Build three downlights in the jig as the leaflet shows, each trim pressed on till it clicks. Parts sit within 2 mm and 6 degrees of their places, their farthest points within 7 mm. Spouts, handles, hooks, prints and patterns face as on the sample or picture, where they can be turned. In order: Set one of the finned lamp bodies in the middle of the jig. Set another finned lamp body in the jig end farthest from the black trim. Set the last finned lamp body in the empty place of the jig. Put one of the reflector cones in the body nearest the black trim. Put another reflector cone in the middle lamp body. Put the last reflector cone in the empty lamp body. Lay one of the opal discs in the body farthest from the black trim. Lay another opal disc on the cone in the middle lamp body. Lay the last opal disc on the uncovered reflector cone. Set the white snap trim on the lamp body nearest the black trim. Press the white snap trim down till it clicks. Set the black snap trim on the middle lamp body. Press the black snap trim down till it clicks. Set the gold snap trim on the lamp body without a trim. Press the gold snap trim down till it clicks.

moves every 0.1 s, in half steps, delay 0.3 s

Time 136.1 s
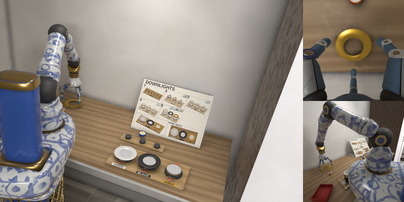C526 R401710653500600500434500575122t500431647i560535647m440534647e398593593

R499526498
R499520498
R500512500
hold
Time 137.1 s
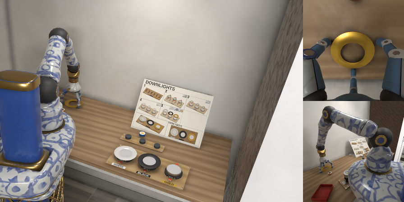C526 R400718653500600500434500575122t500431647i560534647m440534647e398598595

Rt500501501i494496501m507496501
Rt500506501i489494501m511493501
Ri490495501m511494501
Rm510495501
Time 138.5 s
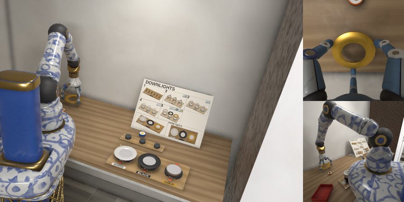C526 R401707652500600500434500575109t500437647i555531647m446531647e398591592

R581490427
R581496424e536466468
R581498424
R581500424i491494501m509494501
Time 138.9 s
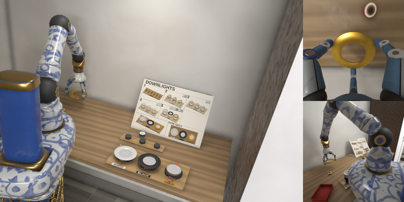C526 R412696642500600500434499575109t500437647i555531647m446531647e405579583

R581500424
R581500424
R581500424
R581498424
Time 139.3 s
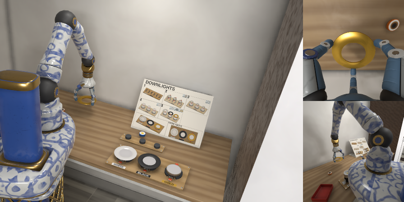C526 R430696626500600500434499575109t500437647i555531647m446531647e414572575

R580498426
R581500424
R583500426
R581498427
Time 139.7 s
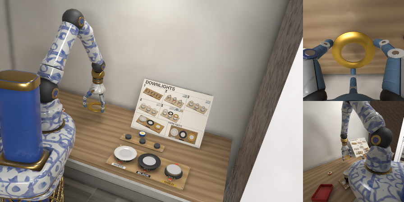C526 R445696612499600500434499575109t500437647i555530647m446530647e424568568

R580500426
R580500426
R583500426e538504471
R583500426
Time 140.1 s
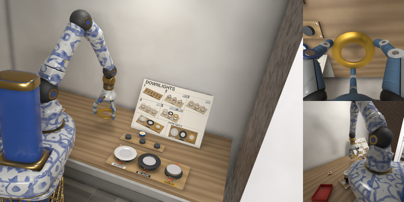C526 R463696596499600500434499575109t500437647i555530647m446530647e434566560

R580500426
R581500427
R583500426
R581500424
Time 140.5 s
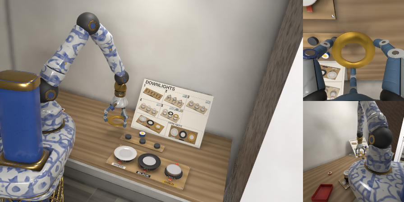C526 R483696578499600500434499575109t500437647i555530647m446530647e443567553

R581500424
R581500427
R583500426
R583500426
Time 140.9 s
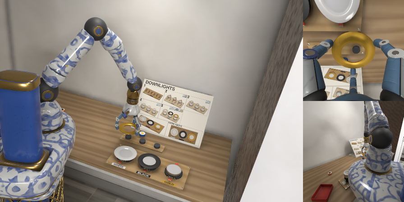C526 R501696562499600500434499575109t500437647i555530647m446530647e453570545

R581500424
R581500427
R583500426
R583500426
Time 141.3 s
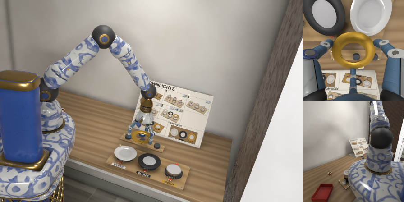C526 R518696546499600500434499575109t500437647i555530647m446530647e463575537

R581502424e541548467
R581502424
R579510428
R574522432
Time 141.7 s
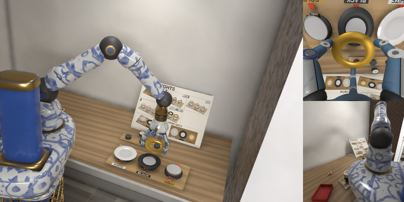C526 R536696530499600500434499575109t500437647i555530647m446530647e472584529

R555540450
R534552469
R515548487
R505534497
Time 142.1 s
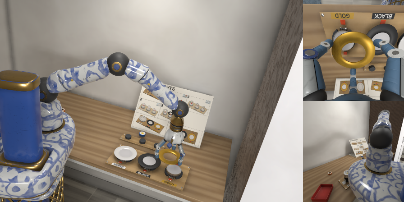C526 R551697516499600500434499575109t500437647i555530647m446530647e482598521

R501518502
hold
hold
hold
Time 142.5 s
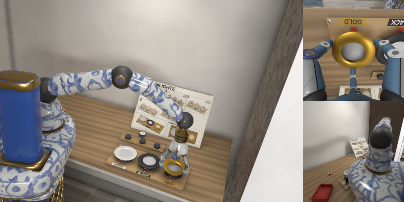C526 R557708510499600500434500575109t500437647i555530647m446530647e486609518

hold
hold
Ri492493501
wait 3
R501502502i490495501
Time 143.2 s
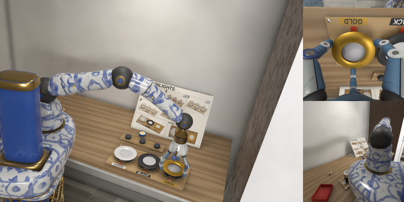C526 R558708510500600500434500575109t500437647i555530647m446530647e486609518

hold
R500504500
R500504500
hold
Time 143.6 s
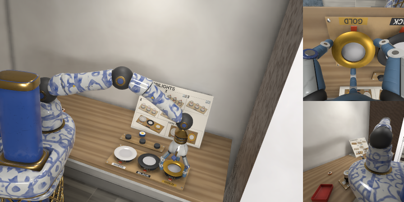C526 R558709511500600500434500575109t500437647i555530647m446530647e486609518

hold
R498498501
R498496501
hold
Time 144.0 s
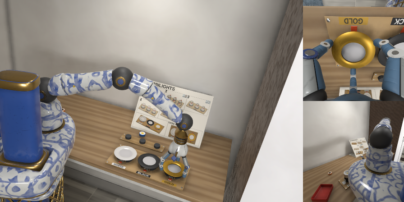C526 R558709511500600500434500575109t500437647i555530647m446530647e486610518

hold
R500502500
R500504500
hold
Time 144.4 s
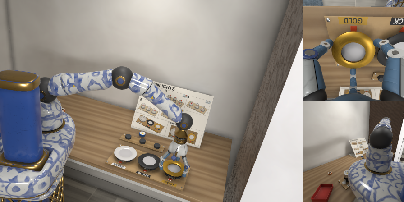C526 R558709511500600500434500575109t500437647i555530647m446530647e486609518

hold
R500500500
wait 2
R500500500
R501502502
R503504501
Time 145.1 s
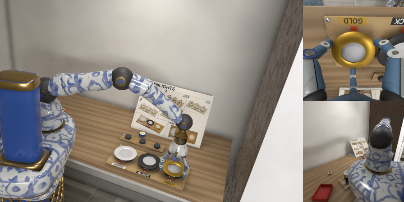C526 R558710511500600500434500575109t500437647i555530647m446530647e486610518

Rt500505500i493496501m506495501
R500502500t500502500i498499500m502498500
Rt500499500i501500500m500501500
Rt500499500i501501500m499501500
Rt500498500i502501500m499501500
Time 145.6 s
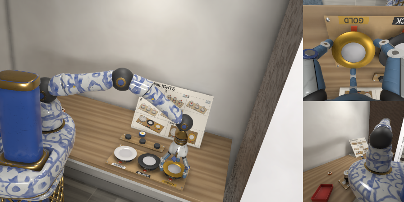C526 R558710511500600500434500575109t500437647i555530647m446530647e486611518

Rt500498500i502501500m498501500
Rt500498500m498501500
Rt500498500i501501500
Ri500501500m499501500
Ri500502500m499501500
Rm499502499
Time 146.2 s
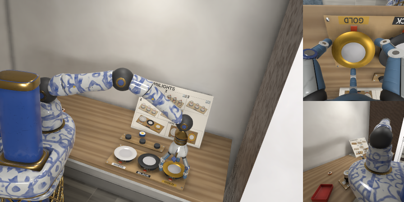C526 R558710511500600500434500575115t500434647i558531647m443532647e486611518

R500498500i501501499
hold
R500494500
R500490500
R500486500
R500486500t500503499i497499500m503498500
R500490500t500509499i492496500m508495500
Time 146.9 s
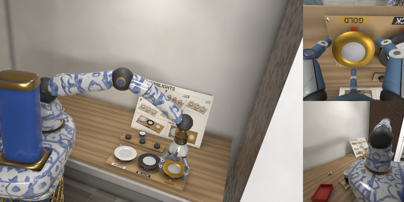C526 R558710511500600500434500575119t500433647i558533646m442534646e486610518

R500494500t500512499i489494500m511493500
Rt500509500i489494500m510494500
R500498500t500506500i495497500m505497500
R500498500t500504500i497498500m503498500
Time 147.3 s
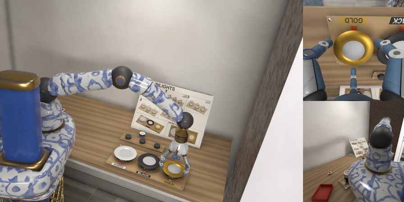C526 R558707511500600500434500575108t500438646i554531646m446531646e486609518

Rt500495500i496498500m504498500
Rt500499501i490494500m510495500
Rt500501500i499500500m501500500
Ri499499500m501499500
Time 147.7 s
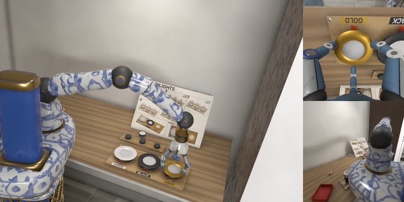C526 R558707511500600500434500575091t500446646i546527646m454527646e486609518

Rt500504500i504502500m496502500
R500502500t500502500
hold
hold
hold
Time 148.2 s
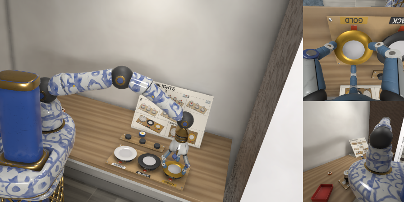C526 R558707511500600500434500575085t500446646i542524646m458524646e486609518

R498508501
R498516501
R500518500
R500520500
R500524500
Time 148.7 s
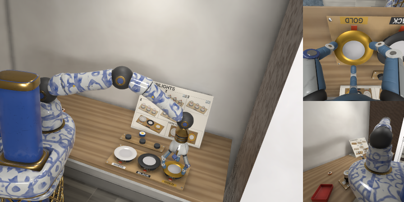C526 R558707511500600500434500575087t500448647i544525646m455526646e486609518

R500526500i501500501m499500501
hold
hold
R500510500500500500500m498500502
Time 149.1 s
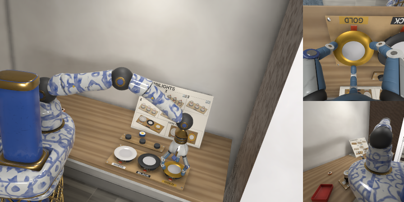C526 R558709511500600500434500575087t500448646i545526646m456526646e486610518

R500492500t500497501i502501502m496501502
R500466500t500496501i504502502m495502502
R500440500t500498500i502502501
R500428500t500496499i504502499m497502499
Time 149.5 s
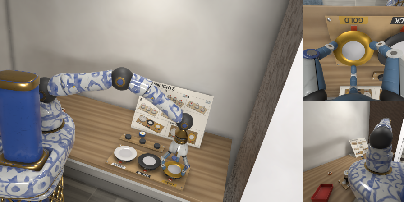C526 R558709511500600500434499575087t500448646i545526646m456526646e486610517

R500428500t500495500i504502499m497502499
R500428500t500494500i505503499m496503499
R500428500t500498500i502501500m498501500
R502430499t500495500i505503500m495503500
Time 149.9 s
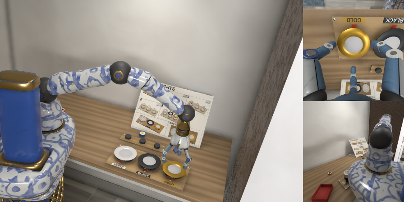C526 R558696511500600500434500575097t500443647i549528647m451528647e484604518

R502434499t500499500i501501500m499501500
R500448500t500495500i504503500m495503500
R500464500i503502500
R500480500
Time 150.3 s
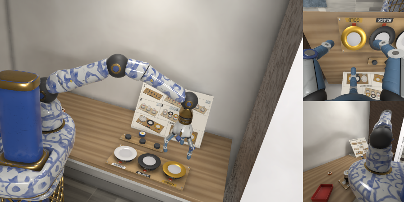C526 R558681511500600500434500575108t500438647i554531647m446531647e481597518

hold
hold
hold
hold
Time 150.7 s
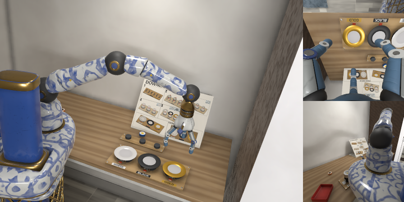C526 R558674511500600500434500575115t500434647i557533647m443533647e479594518

hold
hold
hold
hold
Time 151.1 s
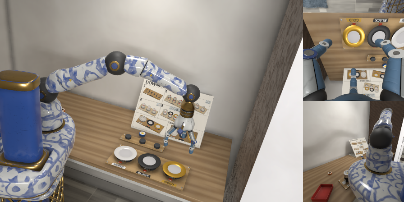C526 R558675511500600500434500575116t500434647i557533647m443533647e479594518

hold
hold
hold
hold
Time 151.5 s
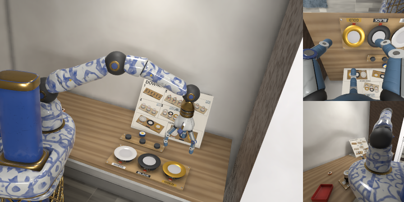C526 R558675511500600500434500575116t500434647i557533647m443533647e479594518

done
